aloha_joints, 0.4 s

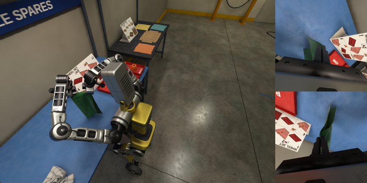R joints 139 8 -85 91 -65 101 -133, 346 25 311, 41 -6 -91, -55 78 -30, 4. L joints 134 31 -93 87 -63 94 97, 443 96 312, 29 -15 -94, 56 -78 30, 2. Torso joints 313. Base. Camera -219 475 1005, 25 -63 -74, -93 -37 0
[2.331, 0.535, -1.628, 1.520, -1.101, 1.633, 1.691, 0.02, 2.432, 0.146, -1.490, 1.590, -1.134, 1.754, -2.328, 0.04, 0.313, 0.000, 0.000, 0.000]

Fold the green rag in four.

[2.321, 0.525, -1.632, 1.516, -1.109, 1.622, 1.694, 0.00, 2.422, 0.155, -1.494, 1.596, -1.132, 1.757, -2.334, 0.05, 0.313, 0.000, 0.000, 0.000]
